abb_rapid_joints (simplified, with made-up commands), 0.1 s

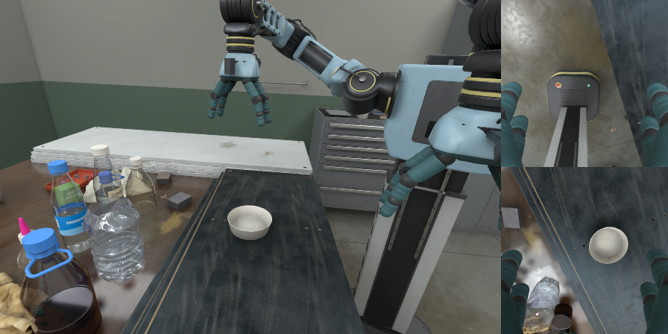R joints 36 124 -26 111 -59 94 94, 310 -477 325, 0 0 -100, 0 100 0, 112, tips 19 -66 131, 19 66 131, -19 66 131, -19 -66 131. L joints 109 -4 -94 64 -71 94 -22, 467 -86 273, 0 0 -100, 0 -100 0, 112, tips 19 66 131, 19 -66 131, -19 -66 131, -19 66 131. Torso joints 698. Camera 813 -192 440, -82 -41 -39, -46 89 4
T_ROB_R: MoveAbsJ [36.5,124.2,-25.9,110.7,-59.3,94.0,93.6], v10, fine, tool0;
T_ROB_R: g_MoveTo 111.7;
T_ROB_R: Set_thumb [18.6,-65.8,131.2];
T_ROB_R: Set_index [18.6,65.7,131.2];
T_ROB_R: Set_middle [-18.6,65.7,131.2];
T_ROB_R: Set_ring [-18.6,-65.7,131.2];
T_ROB_L: MoveAbsJ [108.7,-4.3,-93.7,63.8,-71.0,93.7,-21.8], v10, fine, tool0;
T_ROB_L: g_MoveTo 111.7;
T_ROB_L: Set_thumb [18.6,66.1,131.0];
T_ROB_L: Set_index [18.6,-66.2,131.0];
T_ROB_L: Set_middle [-18.6,-66.2,131.0];
T_ROB_L: Set_ring [-18.6,66.2,131.0];
Set_torso [698.5];

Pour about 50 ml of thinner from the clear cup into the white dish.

T_ROB_R: MoveAbsJ [36.6,124.2,-26.1,110.6,-59.4,93.9,93.4], v200, fine, tool0;
T_ROB_L: MoveAbsJ [108.8,-4.2,-94.0,63.9,-70.8,93.5,-21.8], v200, fine, tool0;
Set_torso [673.9];
